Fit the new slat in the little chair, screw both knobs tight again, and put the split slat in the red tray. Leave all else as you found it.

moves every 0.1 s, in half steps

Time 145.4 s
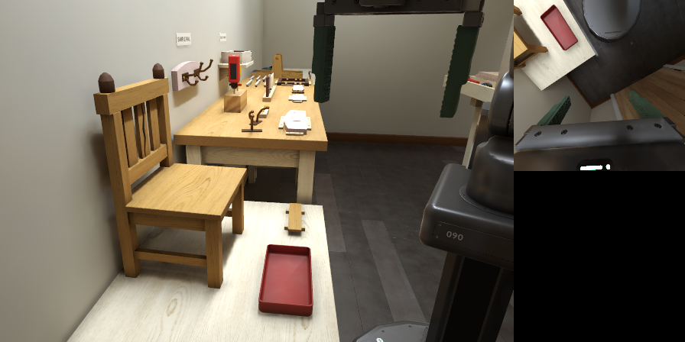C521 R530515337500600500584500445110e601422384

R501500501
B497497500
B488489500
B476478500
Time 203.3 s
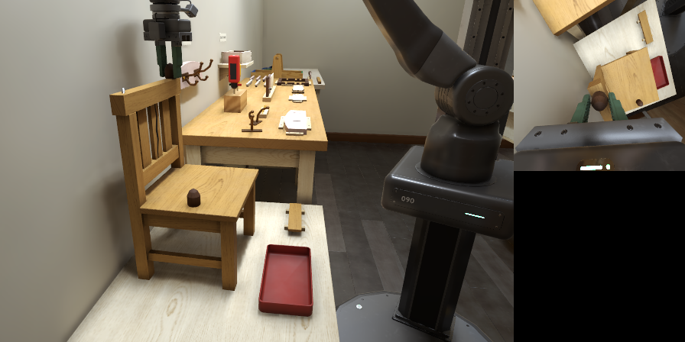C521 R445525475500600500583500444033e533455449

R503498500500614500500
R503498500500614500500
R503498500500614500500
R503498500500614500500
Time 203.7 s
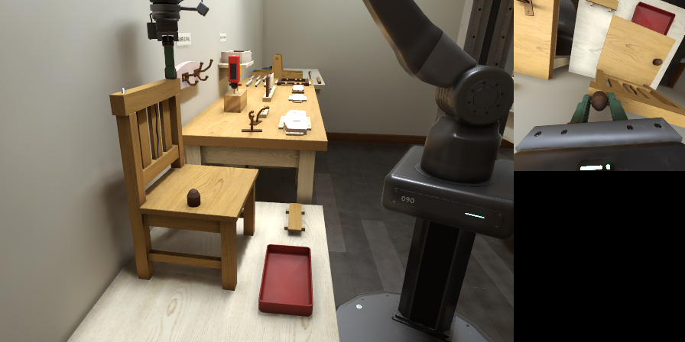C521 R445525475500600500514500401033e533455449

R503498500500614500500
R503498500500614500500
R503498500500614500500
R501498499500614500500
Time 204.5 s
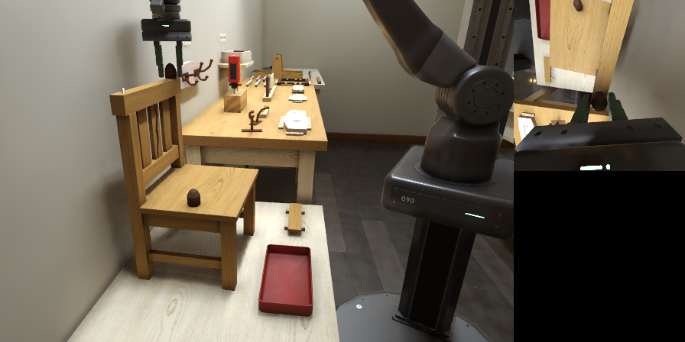C521 R445525475500600500400500496033e533455449

R503498500500566500500
R503498500500524500500
hold
hold
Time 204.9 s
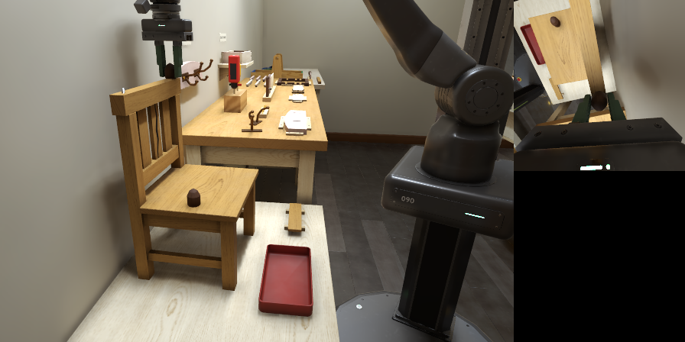C521 R445524475500600500403500525030e533455449

hold
hold
R503498500500500500491
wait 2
R503498500500454500500
R503498500500408500500
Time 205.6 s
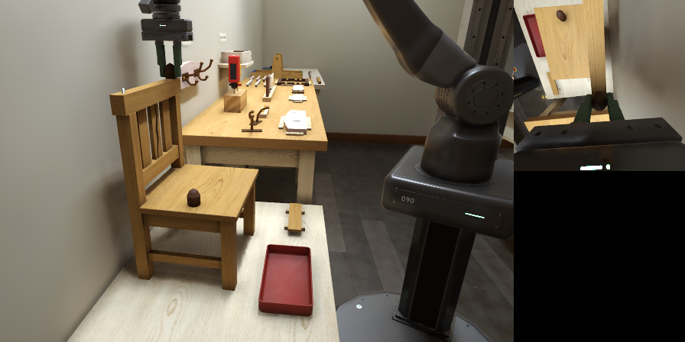C521 R445524475500600500401500513026e533455449

R503498500500388500500
R503498500500388500500
R503498500500386500500
R503498500500386500500
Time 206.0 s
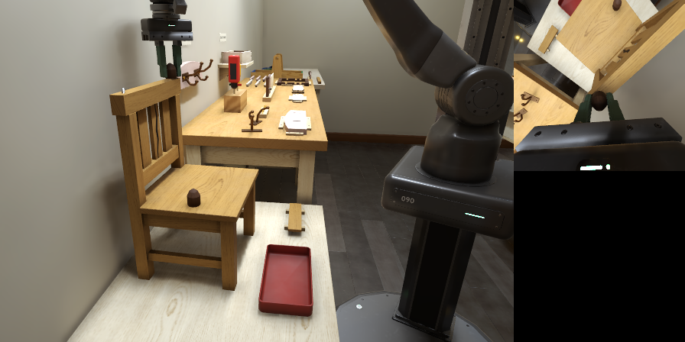C521 R445524475500600500430500429026e533455449

R503498500500386500500
R503500500500386500500
R503500500500386500500
R503500500500386500500
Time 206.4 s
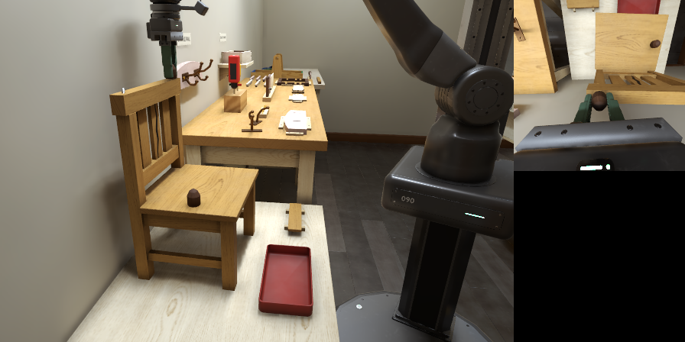C521 R445524475500600500506500400026e533455449

R503500500500386500500
R503500500500386500500
R503500500500386500500
R503500500500386500500
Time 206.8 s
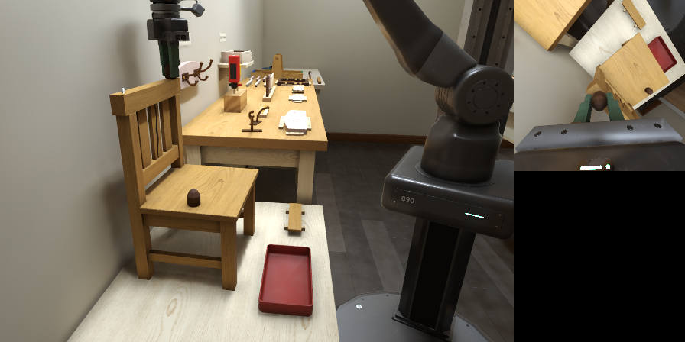C521 R445524475500600500571500429026e533455449

R503500500500386500500
R503500500500392500510
R503500500500432500508
R503498500500484500500
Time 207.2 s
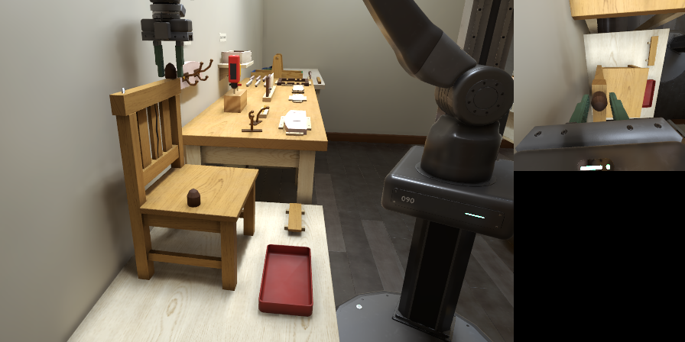C521 R445525475500600500600500492036e533455449

R501498499500544500500
R501496499500588500500
R503498500500608500500
R503498500500612500500
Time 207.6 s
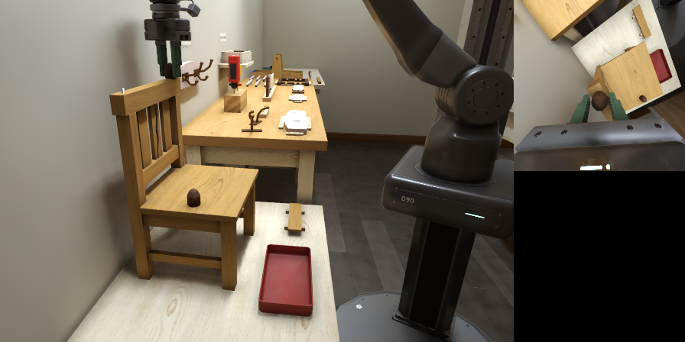C521 R445524475500600500577500436034e533455449

R503498500500614500500
R503498500500614500500
R503498500500614500500
R503498500501614501500
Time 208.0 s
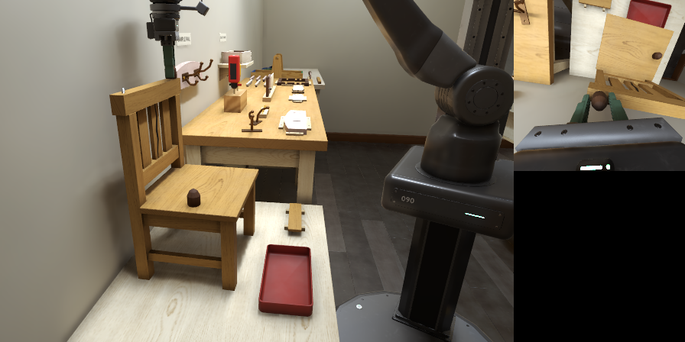C521 R445524475500600500504500400034e533455449

R503498500501614501500
R503498500500614500500
R503500500499614501500
R503500500499614501500
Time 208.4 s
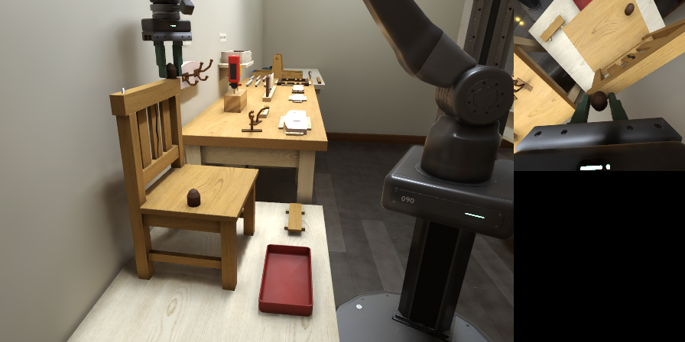C521 R445525475500600500428500430034e533455449

R503498500500614500500
R501498499500614500500
R501498499500614500500
R503498500500606500485
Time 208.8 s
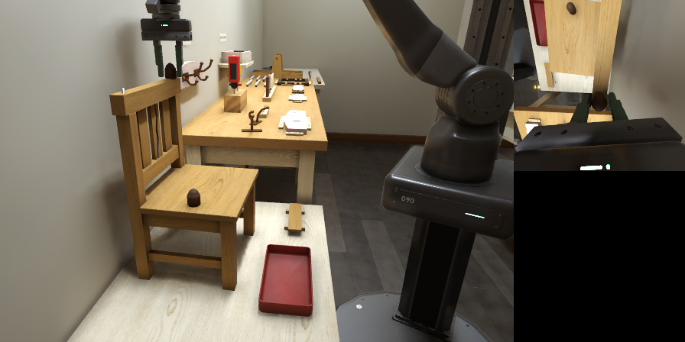C521 R445524475500600500400500506034e533455449

R503498500500568500500
R503498500499516501500
R503498500499456501500
R503498500500412500500
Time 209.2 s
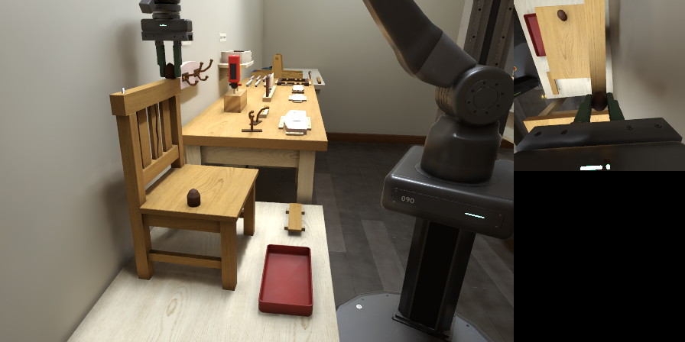C521 R445524475500600500400500503026e533455449

R503498500501392501500
R503498500501388501490
R503498500500386500500
R503498500500386500500
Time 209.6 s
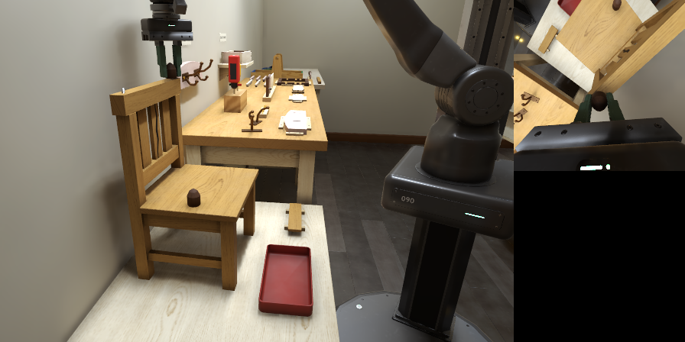C521 R445524475500600500430500429026e533455449

R503498500500386500500
R503498500500386500500
R503498500500386500500
R503498500500386500500
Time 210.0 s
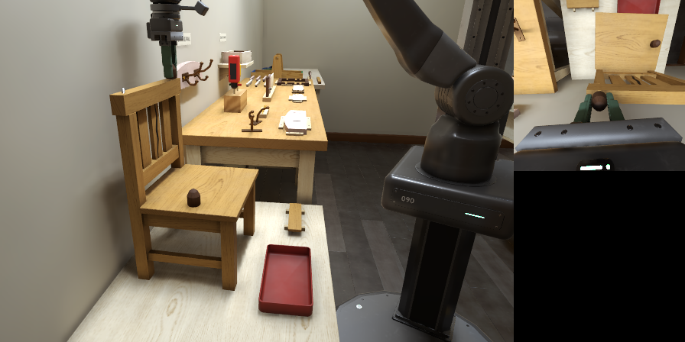C521 R445524475500600500495500400026e533455449

R503498500500386500500
R503498500500386500500
R503498500500384500500
R503498500500384500500
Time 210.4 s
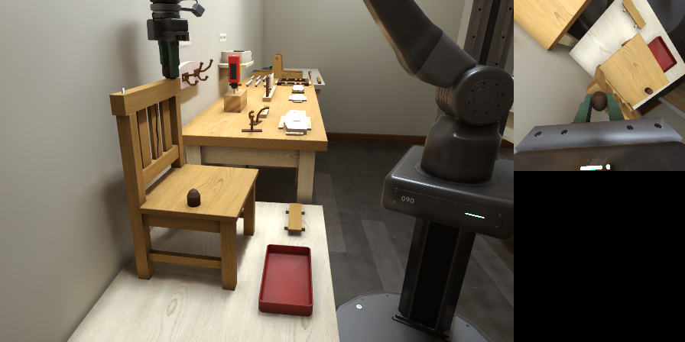C521 R445524475500600500578500438026e533455449

R503498500500386500500
R503498500500394500510
R503498500500434500508
R503498500500484500500
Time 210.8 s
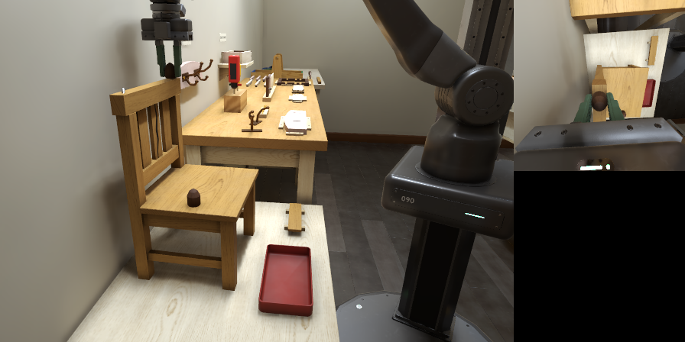C521 R445524475500600500600500492026e533455449

R503498500500542500500
R501498499500586500500
R501498499500608500500
R503498500500614500500
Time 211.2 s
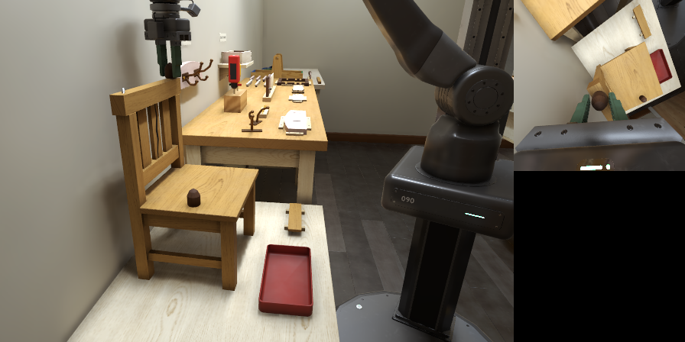C521 R445524475500600500583500444034e533455449

R503498500500614500500
R503498500500614500500
R503498500500614500500
R503498500500614500500
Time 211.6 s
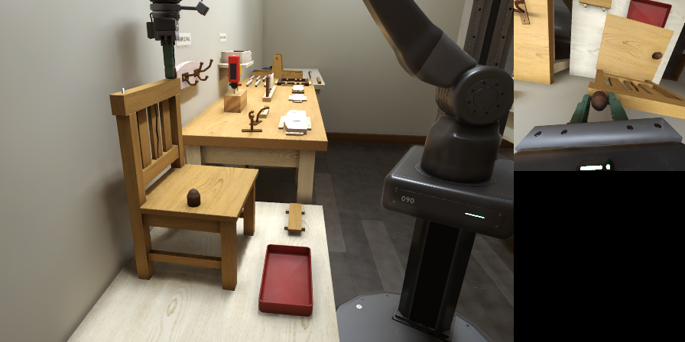C521 R445524475500600500504500400034e533455449

R503498500500614500500
R503498500500614500500
R503498500500614500500
R503498500500614500500
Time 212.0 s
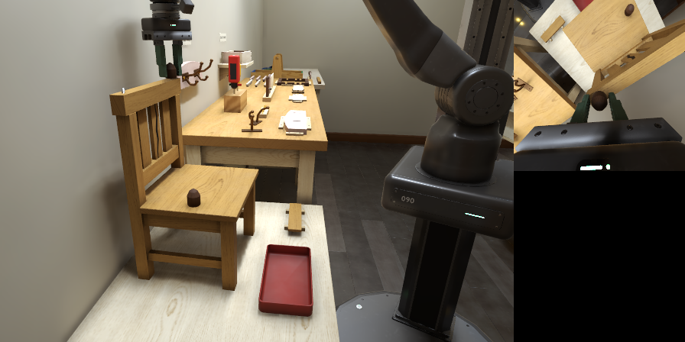C521 R445524475500600500428500430034e533455449

R503500500500614500500
R501500499500614500500
R501498499501614501500
R503498500501606501485
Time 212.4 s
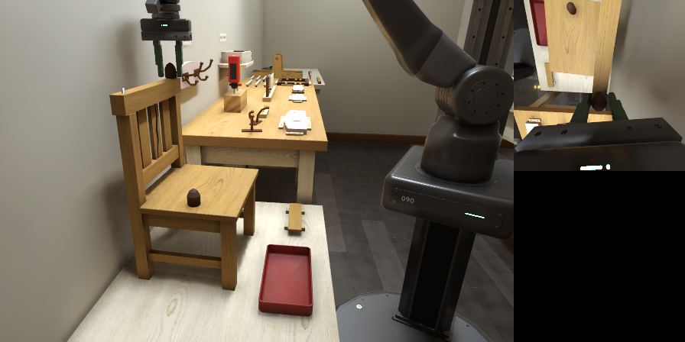C521 R445524475500600500400500496034e533455449

R503498500499568501500
hold
hold
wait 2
R503498500500498500490
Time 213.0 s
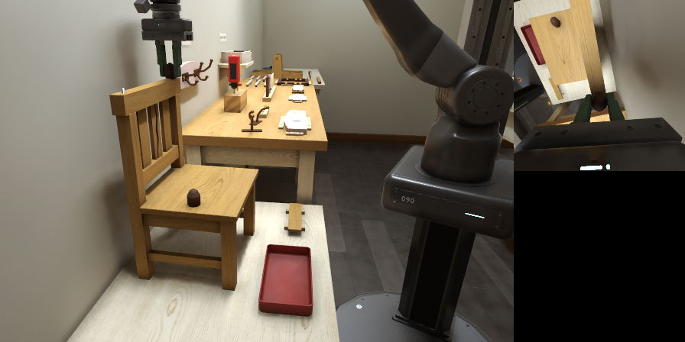C521 R445524475500600500403500525027e533455449

hold
hold
R503498500500456500500
R503498500500410500500
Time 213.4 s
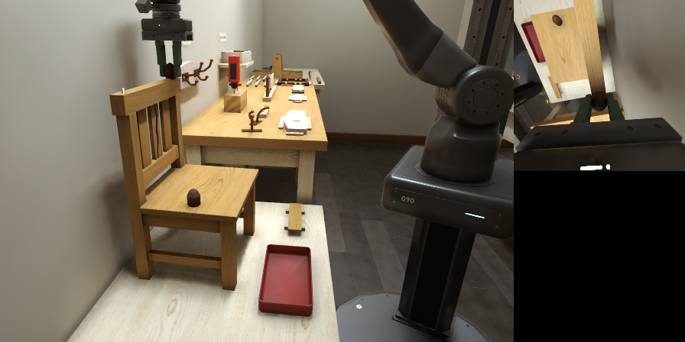C521 R445524475500600500402500522027e533455449

R503498500501388501500
R503498500501386501500
R503498500500386500500
R503498500500386500500
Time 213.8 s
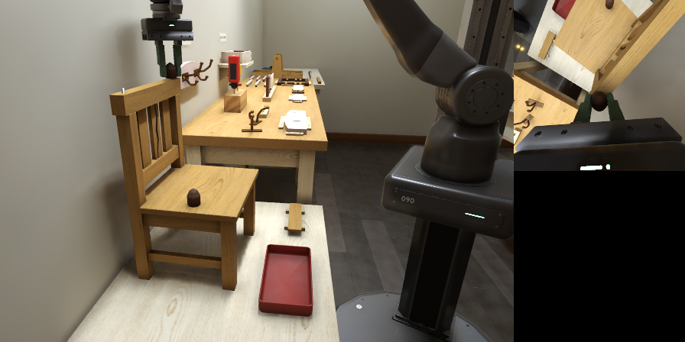C521 R445524475500600500423500436027e533455449

R503498500500386500500
R503498500500386500500
R503498500500386500500
R501498499500386500500
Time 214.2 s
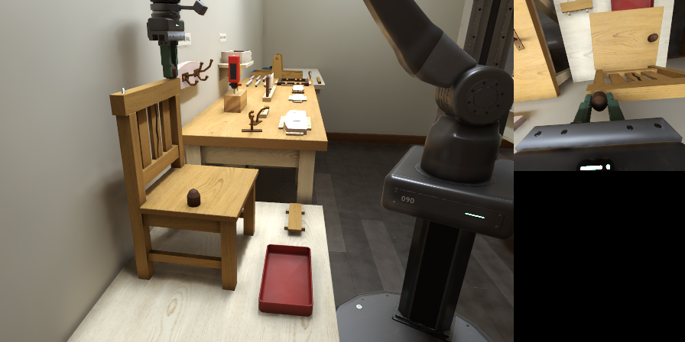C521 R445524475500600500495500400027e533455449

R501498499500386500500
R501498499500386500500
R501498499500386500500
R501498499500386500500
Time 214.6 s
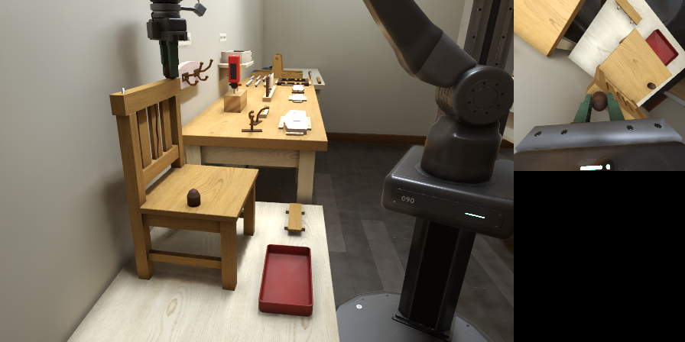C521 R445524475500600500571500429027e533455449

R501498499500386500500
R501498499500394500510
R503498500500432500507
R503498500500482500500
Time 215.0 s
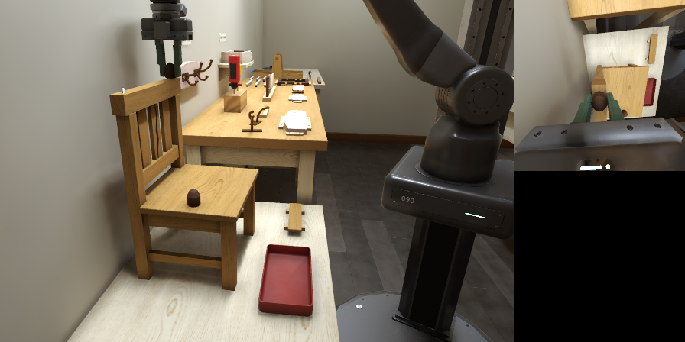C521 R445524475500600500600500492027e533455449

R503498500500542500500
R501498499500588500500
R503498500500610500500
R503498500500614500500
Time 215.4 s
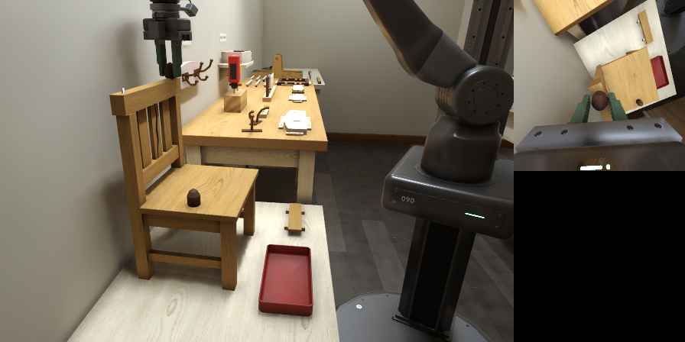C521 R445524475500600500583500444034e533455449

R503498500500614500500
R503498500500614500500
R503498500500614500500
R503498500500614500500
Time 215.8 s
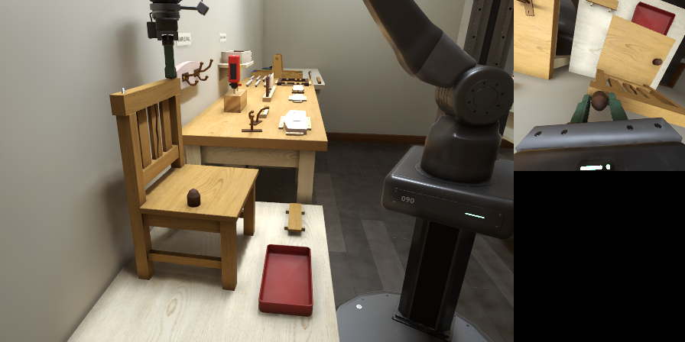C521 R445524475500600500514500401034e533455449

R503498500500614500500
R503500500500614500500
R503498500500614500500
R503498500499614501500
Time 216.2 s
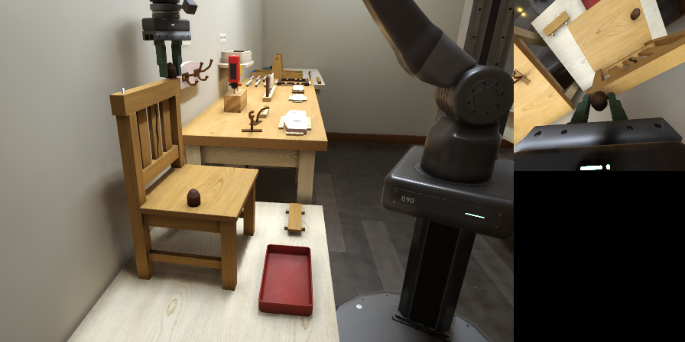C521 R445524475500600500444500417034e533455449

R501498499500614503500
R503498500500614500500
R503498500500614500500
R503500500500606500485
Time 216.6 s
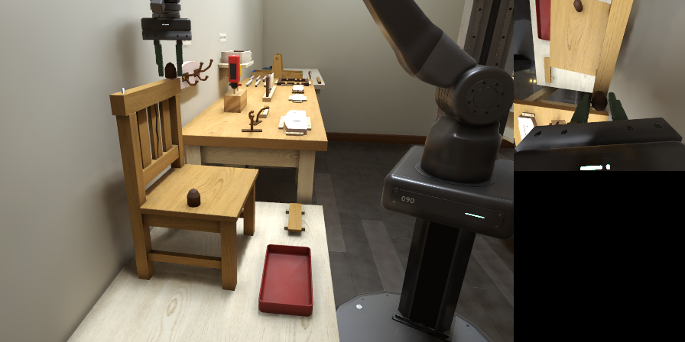C521 R445524476500600500400500496034e533455449

R501498499500566500500
R501498499500516500500
R503498500500458500500
R503498500500414500500
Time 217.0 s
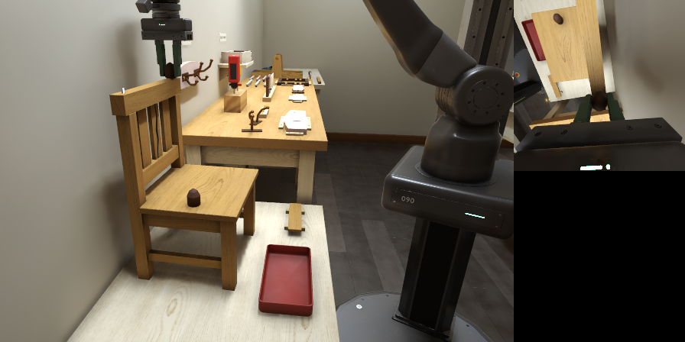C521 R445524475500600500402500520027e533455449

R503498500500390500500
R503498500500386500500
R503498500500386500500
R503498500500386500500
